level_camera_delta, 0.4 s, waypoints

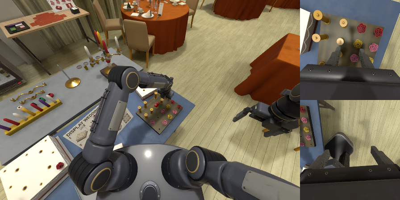R 430 449 167, 0 100 0, 84 0 -55, 110. L 122 702 493, 13 97 18, 81 0 -59, 49. Base. Head -1 56. Camera 830, 0 83 56, 100 0 0

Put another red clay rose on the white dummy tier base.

R500500500 L631560484502517498500 B500500500
